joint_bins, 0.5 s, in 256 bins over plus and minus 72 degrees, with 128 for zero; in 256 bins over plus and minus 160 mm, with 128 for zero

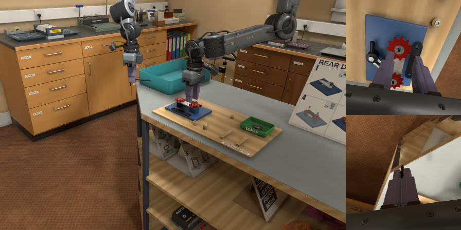R joints 51 31 -77 67 -67 -26 -4, 490 -225 992, 0 0 -100, -85 -52 0, 4. L joints 14 3 -34 73 -55 -77 -4, 390 32 954, 0 -1 -100, 100 -1 0, 33. Torso joints 728. Base. Camera 1254 641 1409, -69 -56 -46, -65 76 4

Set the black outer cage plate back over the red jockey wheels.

128 128 128 128 128 128 128 0 138 121 124 114 134 131 125 49 128 128 128 128
